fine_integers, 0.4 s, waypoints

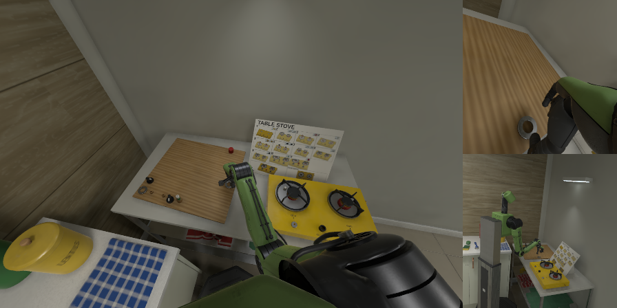R 536 -146 916, 0 0 -100, 100 3 0, 35, tips 16 12 111, 15 81 112, 7 44 74, -10 40 66. Base. Head -18 48. Camera 125 -25 1585, 64 -21 -74, -31 -95 0
53560,-14635,91568,21872,22545,-47,3496,1555,1228,11079,1543,8071,11208,653,4376,7394,-988,4008,6594,0,0,0,-3151,8382

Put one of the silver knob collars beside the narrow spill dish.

53796,-14697,85859,22098,22409,84,3461,1546,1209,11081,1545,8088,11212,654,4378,7405,-987,4010,6566,1,0,0,-3149,8382
